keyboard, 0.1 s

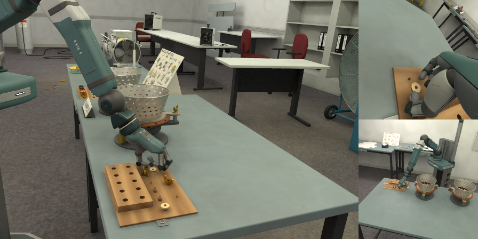R -56 460 860, 5 100 9, 93 -2 -36, 18, tips 17 24 107, 17 70 108, 6 43 74. Base. Camera 459, 2 32 95, 100 -5 0

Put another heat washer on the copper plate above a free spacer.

> f1 thumb 1 -1 -1
